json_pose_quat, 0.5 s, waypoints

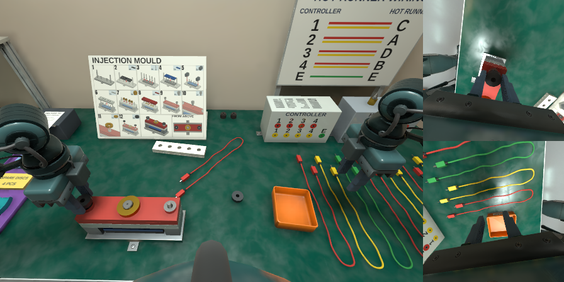R 399 -323 141, 0 -1 -100, -100 1 0, 40. L 347 288 125, 0 0 -100, 100 5 0, 32. Base. Head 0 43. Camera 112 0 526, 73 0 -68, 0 -100 0
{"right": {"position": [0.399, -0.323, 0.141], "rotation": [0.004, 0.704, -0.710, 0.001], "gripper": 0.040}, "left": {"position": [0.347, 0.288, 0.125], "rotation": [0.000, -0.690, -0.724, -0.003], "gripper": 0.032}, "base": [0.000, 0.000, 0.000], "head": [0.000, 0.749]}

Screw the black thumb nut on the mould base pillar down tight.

{"right": {"position": [0.399, -0.323, 0.142], "rotation": [0.003, 0.704, -0.710, 0.001]}, "left": {"position": [0.347, 0.286, 0.125], "rotation": [0.002, -0.977, -0.213, 0.000], "gripper": 0.000}}
